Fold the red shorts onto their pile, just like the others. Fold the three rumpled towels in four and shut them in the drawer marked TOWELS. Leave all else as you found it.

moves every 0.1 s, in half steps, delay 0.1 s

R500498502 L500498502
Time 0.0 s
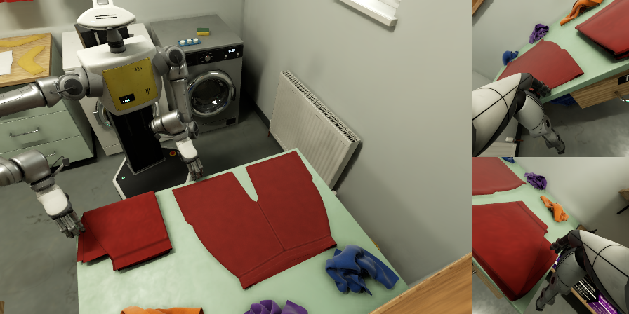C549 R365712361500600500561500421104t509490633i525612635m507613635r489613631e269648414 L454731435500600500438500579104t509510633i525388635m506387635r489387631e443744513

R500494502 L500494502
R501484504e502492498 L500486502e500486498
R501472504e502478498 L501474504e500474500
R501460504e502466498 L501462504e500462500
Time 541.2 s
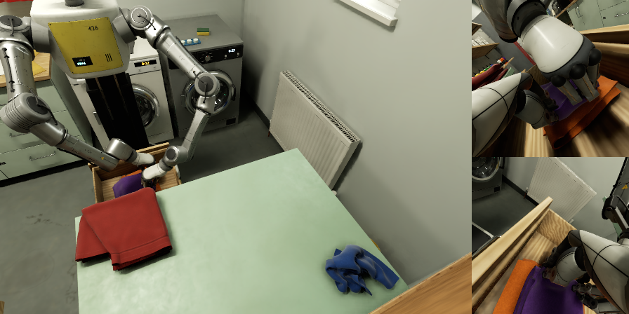C549 R399760452490599497592510539000t516538635i525553635m506554637r488553632e335639416 L408760432484599494591517538002t516463635i526446636m509444637r489447632e473662501

Rt506545476 Lt507453475
Rt506545476 L502496500500500498500t507453475
Rt506545476 Lt507453475
Rt506545476 Lt507453475
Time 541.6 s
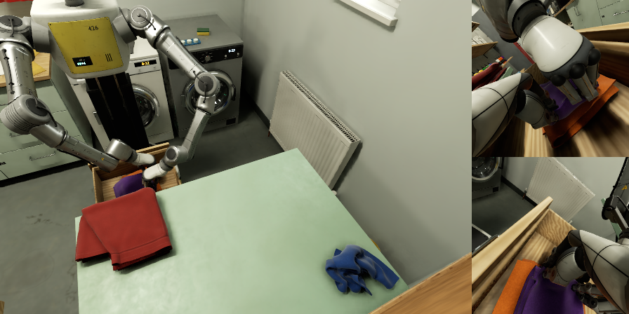C549 R399760452492600496592509539000t516538635i525553635m506554637r488553632e334641416 L408760432485599494591516538002t516463635i526446636m509444637r489447632e474662500

Rt506545476 Lt507453475
R501500504t506545476 L502500500500500498500t507453475
R505504505502502498500t506545476 L506504501501500496500t507453475
R507506507503502495500t506545476 L509506502t507453475
R507506507503500495500t506545476 L509506502501500496500t507453475
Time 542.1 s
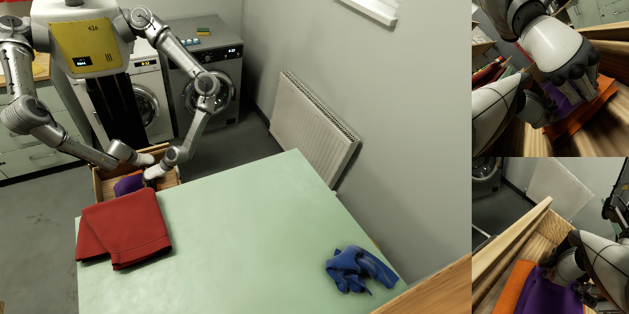C549 R400761452492600496592508539000t516538635i525553635m506554637r488553632e333642417 L409761432486599494591515538002t516463635i526446636m509444637r489447632e473661500

R505506507501500496500t506545476 L507506503501500496500t507453475
R503502506t506545476 Lt507453475
Rt506545476 Lt507453475
Rt506545476 L502498500t507453475
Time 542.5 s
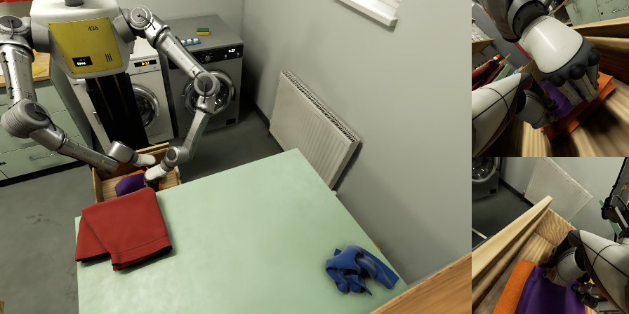C549 R401762453495600498592506538000t516538635i525553635m506554637r488553632e331646417 L410762433488599495591513539002t516463635i526446636m509444637r489447632e473661500

Rt506544477 Lt506454476
Rt505539481i494479489m499487492r500501500 Lt505459480i493521489m497514492r500500499
Rt502521492i498495496m500500496r500508500 Lt502478491i498503498m498502495r500492500
Rt500500498i500512501m500514500r500514500 Lt500498498i500489500m498490498r500489500
Rt499493500i500514501m499514500r500511499 Lt499506499i499488499m497487498r500486500
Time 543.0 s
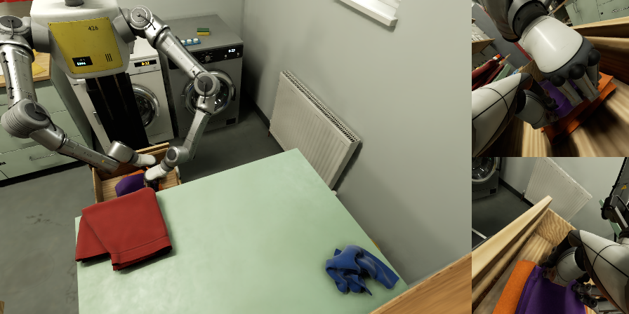C549 R401762453495600498592506538001t516538634i525554636m508556637r488555632e331646417 L410762433488599495591513539003t516463635i526445636m510443637r489445632e473661500

Rt498490500i499514499m499512498r500510499 Lt499508500i499486499m498489500r500489499
Rt498491501i499511498r500506499 Lt499508500i498488499m498491500
Rt499494500i499504499m500501499r500504500 Lt499503500i499493500m499497500
Rt499496500i500499500 Lt500500501i500500501m500501500
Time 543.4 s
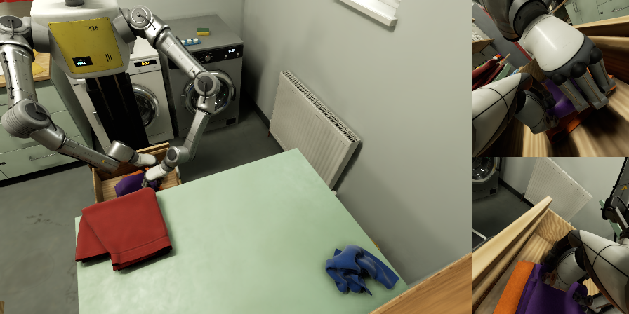C549 R402762453495600498592506538023t515531634i525571635m506571635r488569631e331646417 L411762432488599495591513539023t515469634i525429635m507429635r489431631e473661499

Rt500502500i500501501m500501501r500499500 Lt500496500i501500500m501500500r500501500
Rt501514497i500497499m500499499 Lt501486497i500505499m500502499r500502500
Rt502523494i499493497m500497498 Lt502477493i499510497m500506498r500503500
Rt502522493i499490497m500495498r500499500 Lt501483495i499509498m500505499
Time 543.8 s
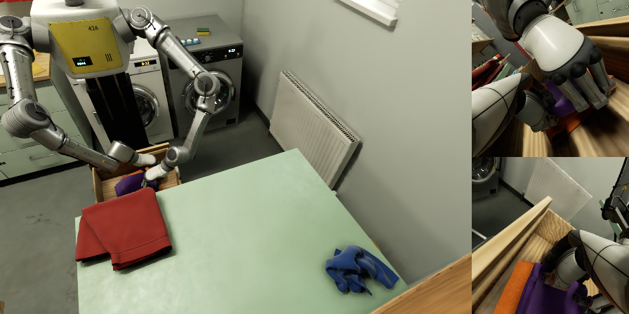C549 R402762453495600498592506538018t516536633i525571635m506571635r488569631e331646417 L410762432488599495591513539017t517462633i525430635m507430634r489431631e473661499

Rt500512496i499494498 Lt500493498i500504499m500503500
Rt499504499i500497500r500498500 Lt499499500i500502500r500502500
Rt499500500i500499500 Lt499502501i500501500m500501500
R500490502502500498500t498496502i500501501m500501501r500498500 L500490502502500498500t499503501i500500501r500502500
R503480504501500496500t498495502r500498500 L503480504501500496500t499503501r500502500e507480495
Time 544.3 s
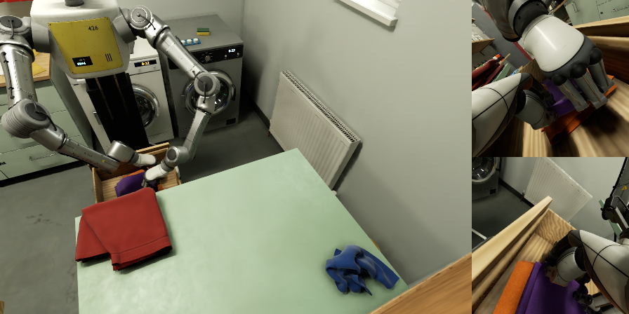C549 R402762453495600498592505538003t518547630i524566634m506567633r488567631e331646417 L410762432488599495591513539010t517458632i525432635m507432635r489434631e473661499

R505466505503500493500t498494503i500502501 L505466503503500493500t499503501i500499500e510468488
R503452504502500491500t499495502 L503454504504500491500
R496442503503500493500r500499500 L500442500502500491500r500501500
R490436500503500493500t498491501i501502501m500502501r500505500 L493434497503500495500t500501500
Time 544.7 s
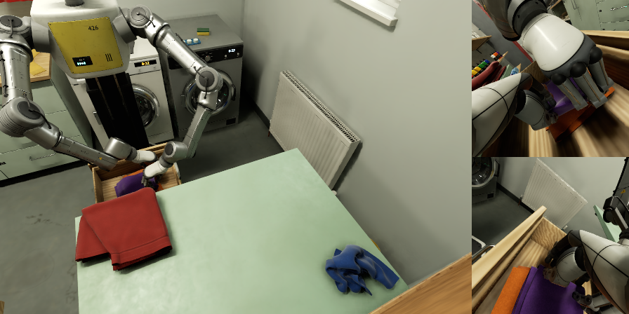C549 R403756454499600499592501538011t517541633i524568635m506568634r488566631e329643415 L412756433493600497592508539014t517461634i525432635m507432635r489436631e476654497

R485436499503500495500 L493434497503500495500t499507501i500499501m500498501r500494500
R484438499503500495500e480450481 L493436495
R479442498e485448485 L497440494502500498500
R478446494500504500500e485448487 L499446496
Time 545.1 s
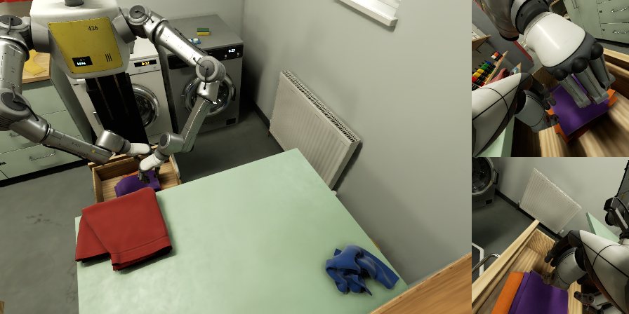C549 R400741453504600501592496538021t516532634i525570636m506570635r488570631e326632411 L411741432496600498592504539021t516467634i525430636m507431635r489431631e479640492

R475448495502506500500e477450486 L499448496500498502500
R470450492502506500500e477450488 L501452496500496502500
R467448490500506500500e469454488 L501452496
R463450489500506500500e463454487 L501452494500498500500
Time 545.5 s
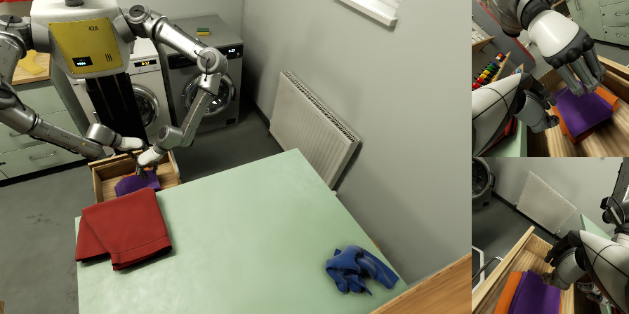C549 R395731452504600501594496535022t515532634i525570636m506570635r488571631e324619409 L411731431496600498591505541022t515468635i525430636m507431635r489430631e480630492

R459454488502506498500e457458488 L503454493500496500500
R456456484502506498500e453458489 L502456491498496502500
R452456483500508500500e443462489 L503458493
R449456481500508500500e437466490 L503460493500498502500
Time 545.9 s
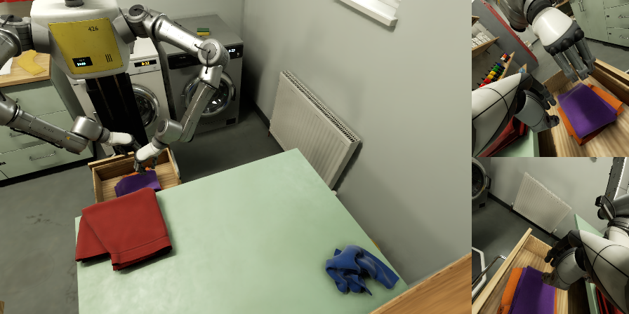C549 R387721448506600501595494530022t515532634i525570636m506570635r488571631e316608407 L412722429495600497590506543022t515468635i525430636m507431635r489430631e482623492

R444462483502506500500 L503464493500496500500
R443462479502506500500 L506464491500496500500
R440466477500506500500 L506468491500496500500
R443468479500506500500 L506472491
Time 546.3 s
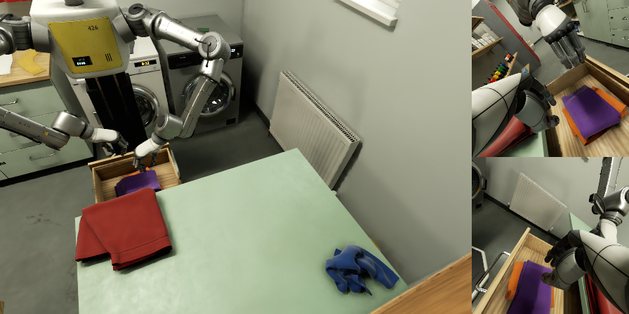C549 R377714445506600502596494526022t515532634i525570636m506570635r488571631e302601405 L413716428495600497589506545022t515468635i525430636m507431635r489430631e483617493

R450476483500504500500 L505480495498498502500
R460482485500502500500 L503484495498498502500
R476490490500502500500 L502490498
R489494498
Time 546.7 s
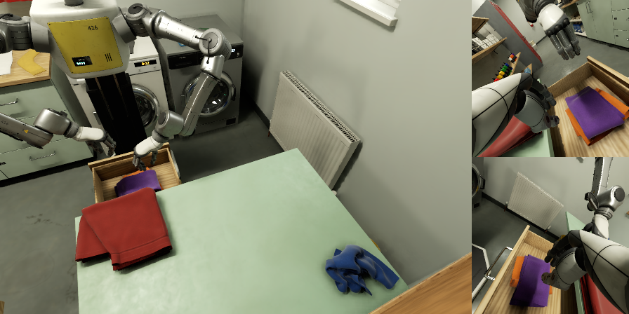C549 R366708440507600501597493522022t515532634i525570636m506570635r488571631e287598405 L415711426494600496588507546022t515468635i525430636m507431635r489430631e483615494

hold
hold
L500498502
hold
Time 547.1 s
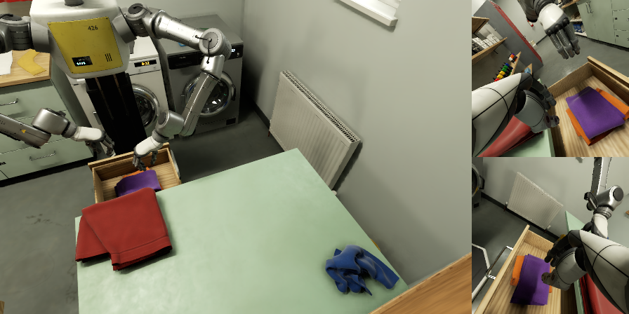C549 R365708440507600501597493522022t515532634i525570636m506570635r488571631e285597406 L415711425494600496588507546022t515468635i525430636m507431635r489430631e483615494

R500498502500502500500t500498500i500502500m500502500r500502500 Lt500501500i500499500m500499500r500499500
R503492495500506500500t499497500i500503500m500503500r500503500 L504492501500496500500t499504500i500496500m500496500r500496500
R506486489500512498500e507486503 L511486502500490500500t499505500i500495500m500495500r500495500
R511480482500518498500e513474504 L515478501498486500500
R514476479500522498500e522468506 L519474502498482502500
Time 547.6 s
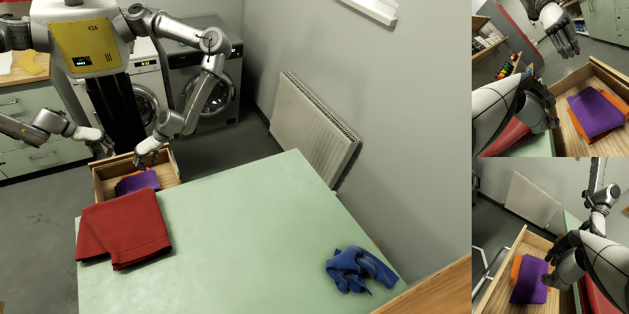C549 R366707439507600501598493519026t515530634i525572636m506572635r488573631e286595406 L416710425494600496587507548026t515470635i525428636m507428635r489428631e484613495

R517470474499526496500 L523470502498480502500
R517470472499528496500 L525470501498480502500
R515470471500530498500e507476507 L525470501498478502500
R515474471498530498500e503484504 L523472502498478502500
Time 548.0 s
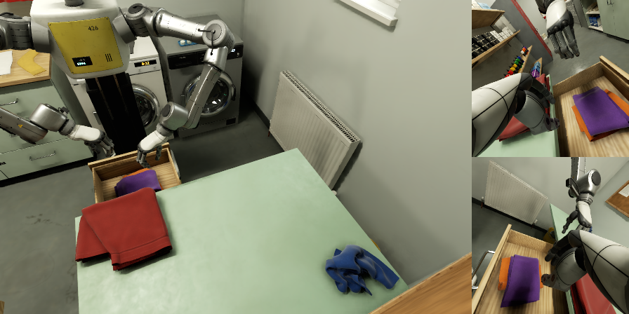C549 R370701433509600500600491500028t515529634i525573636m506573635r488573631e290588408 L421704425493600494579509560032t515473635i525425636m507426636r489425631e487608500

R515476471497530496500e500486502 L522472500496478501500
R517476470497528496500e505490503 L522472500496478501500
R517476470499528496500e500494502 L523476502498478502500
R515478471499530496500e498500500 L523476502498478502500
